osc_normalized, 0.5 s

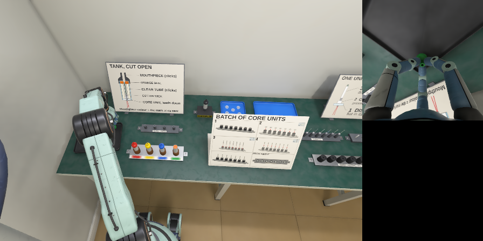R 532 255 45, 0 0 -100, 94 35 0, 9, tips 0 -14 146, 11 6 147, -10 5 147. Base. Camera -42 -171 996, 54 3 -84, 3 -100 -2

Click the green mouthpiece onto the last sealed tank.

[-0.182, -0.446, 0.400, 0.000, 0.000, 0.000, 1.00, 0.000, 0.000, 0.000, 0.001, 0.007, 0.003, 0.000, 0.000, 0.000, 0.000, 0.000, 0.000]
